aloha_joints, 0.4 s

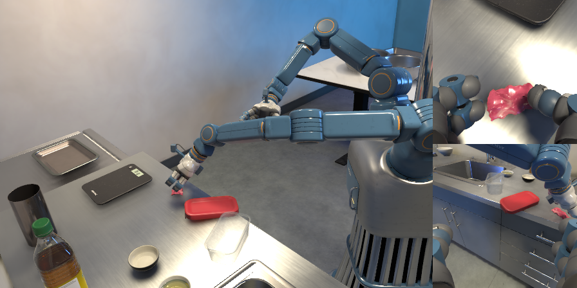R joints 48 46 45 113 49 34 -43, 499 -65 162, 29 92 -26, 95 -31 0, 110, tips 0 -67 116, 15 66 117, -15 66 117. L joints 5 81 35 41 85 -42 -50, 796 111 46, 68 10 -72, -4 -98 -18, 44, tips 0 34 108, 15 -33 109, -15 -32 109. Torso joints 227. Camera 477 1164 751, 14 -87 -47, -99 -10 -10
[0.094, 1.406, 0.619, 0.719, 1.489, -0.726, -0.867, 0.38, 0.000, 0.034, 0.108, 0.015, -0.033, 0.109, -0.015, -0.032, 0.109, 0.834, 0.802, 0.787, 1.969, 0.850, 0.588, -0.750, 0.96, 0.000, -0.067, 0.116, 0.015, 0.066, 0.117, -0.015, 0.066, 0.117, 0.227]

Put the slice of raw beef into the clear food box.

[0.088, 1.472, 0.617, 0.646, 1.490, -0.699, -0.895, 0.39, 0.000, 0.035, 0.108, 0.015, -0.033, 0.110, -0.015, -0.033, 0.110, 0.834, 0.802, 0.787, 1.968, 0.849, 0.589, -0.750, 0.96, 0.000, -0.067, 0.116, 0.015, 0.065, 0.117, -0.015, 0.066, 0.117, 0.227]
